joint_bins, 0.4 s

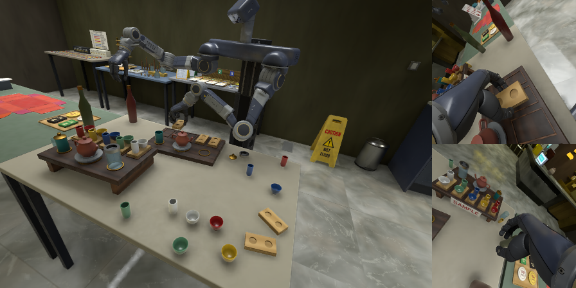R joints 75 89 -61 80 88 -82 -8, 513 -435 311, 0 0 -100, 98 20 0, 24, tips 15 27 124, 23 66 125, 6 66 125, -10 40 66, -22 39 59. L joints -8 42 -55 98 32 -83 10, 360 -160 110, 0 1 -100, -43 90 1, 45, tips 14 -15 124, 24 -75 125, 6 -75 125, -10 -43 56, -22 -41 51. Torso joints 572. Base. Camera 1042 604 560, -70 -51 -49, -62 78 9

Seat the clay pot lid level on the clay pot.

129 125 126 129 127 130 127 64 128 128 128 128 128 128 128 128 128 128 128 128 128 128 128 133 109 115 110 121 160 109 81 128 128 128 128 128 128 128 129 127 128 128 128 128 128 128 133 128 128 128
